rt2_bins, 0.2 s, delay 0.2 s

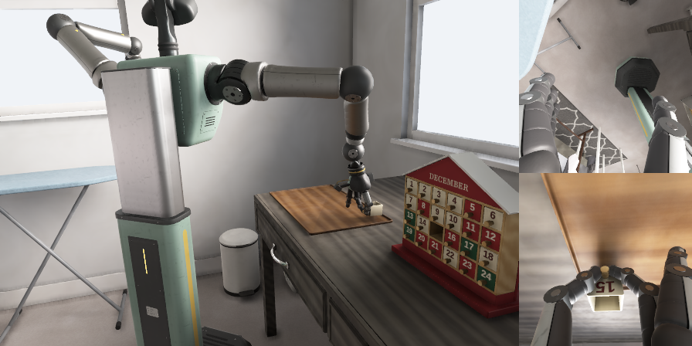R 364 -580 825, 11 -17 -98, 79 62 -2, 7, tips 0 -14 144, 23 87 141, 0 11 147, -23 88 141. L 360 430 1197, 0 0 -100, 0 -100 0, 126, tips 0 76 145, 23 -74 147, 0 -74 147, -23 -74 147. Base. Camera -940 -756 1303, 88 41 -24, 40 -91 -5

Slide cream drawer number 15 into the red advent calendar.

0 97 127 140 125 126 132 255 128 128 128 128 128 128 128 128 128 128 128 128 128 128 128 128 128 128 0 128 128 128 128 128 128 128 128 128 128 128 128 128 128 128
